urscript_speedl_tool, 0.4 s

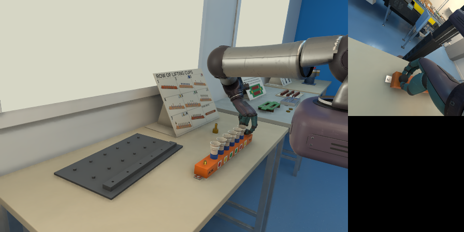R 338 363 1040, 1 100 1, 61 0 -79, 19, tips 15 31 124, 23 66 125, 5 65 125, -10 42 56, -22 41 51. Base. Camera 418, 2 29 96, 100 -6 0

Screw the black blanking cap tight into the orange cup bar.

speedl(in_tool([0.003, -0.001, 0.001, 0.00, 0.00, 0.59]), a=5)
rq_move(189)
set_thumb([-0.008, -0.073, 0.025])
set_index([0.005, 0.036, 0.007])
set_middle([0.000, 0.042, 0.013])
set_ring([0.000, -0.003, 0.003])
set_little([-0.001, -0.003, 0.003])
set_base([0.000, 0.000, 0.000])
